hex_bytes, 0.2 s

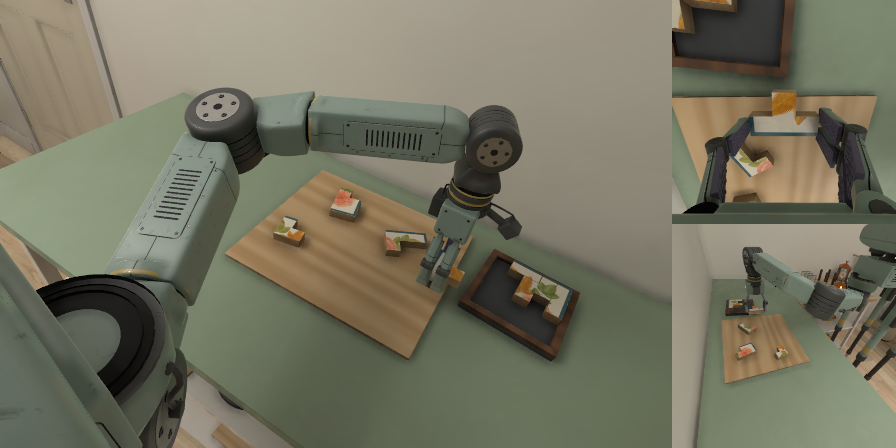R 228 508 467, -1 100 -1, -53 -1 -85, 83. Base. Camera 581, 6 68 73, 100 -9 0

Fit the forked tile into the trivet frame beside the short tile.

97B64A7F580980C85E59F800800800
